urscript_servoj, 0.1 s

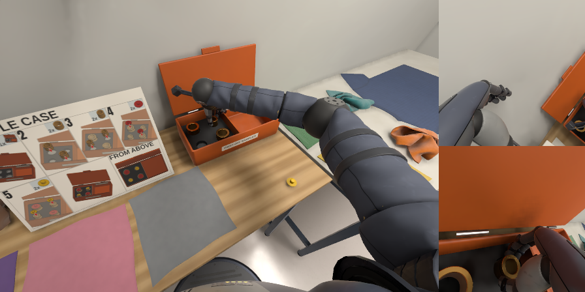R joints 80 15 -87 77 43 -87 88, 656 -59 919, 0 -1 -100, 91 -41 0, 30, tips 15 22 124, 24 67 126, 6 68 125, -10 43 56, -22 42 51. L joints 133 14 -85 47 90 -98 34, 600 114 1398, 0 0 -100, -100 0 0, 96, tips 15 12 123, 21 -106 124, 4 -106 125, -13 -107 122, -28 -104 102. Torso joints 677. Base. Head -8 50. Camera 127 -11 1384, 64 -9 -77, -14 -99 0
servoj([1.4016, 0.2642, -1.5135, 1.3447, 0.7579, -1.5133, 1.5291]) # right
rq_move(174) # right
set_thumb([0.015, 0.022, 0.124]) # right
set_index([0.024, 0.067, 0.126]) # right
set_middle([0.006, 0.068, 0.125]) # right
set_ring([-0.010, 0.043, 0.056]) # right
set_little([-0.022, 0.042, 0.051]) # right
servoj([2.3131, 0.2383, -1.4894, 0.8253, 1.5693, -1.7111, 0.5909]) # left
rq_move(0) # left
set_thumb([0.015, 0.012, 0.123]) # left
set_index([0.021, -0.106, 0.124]) # left
set_middle([0.004, -0.106, 0.125]) # left
set_ring([-0.013, -0.107, 0.122]) # left
set_little([-0.028, -0.104, 0.102]) # left
set_torso([0.677])
set_base([0.000, 0.000, 0.0000])
set_head([-0.1385, 0.8740])

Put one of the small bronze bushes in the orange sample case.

servoj([1.4025, 0.2642, -1.5126, 1.3446, 0.7585, -1.5139, 1.5286]) # right
rq_move(212) # right
set_thumb([0.015, 0.027, 0.124]) # right
set_index([0.024, 0.064, 0.125]) # right
set_middle([0.006, 0.065, 0.125]) # right
set_little([-0.021, 0.042, 0.051]) # right
servoj([2.3136, 0.2394, -1.4892, 0.8277, 1.5695, -1.7115, 0.5922]) # left
set_base([0.000, 0.000, 0.0002])
